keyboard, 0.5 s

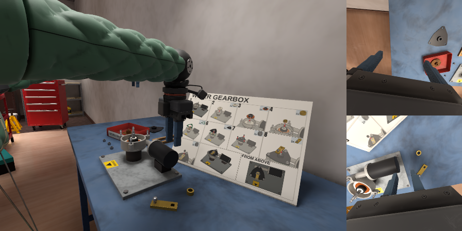R 6 178 471, -1 100 0, 54 0 -84, 34. L -259 59 1185, 0 100 0, 44 0 -90, 110. Camera 1183, 1 22 98, 100 -3 0

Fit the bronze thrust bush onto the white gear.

R> d47 f82 s43 e1
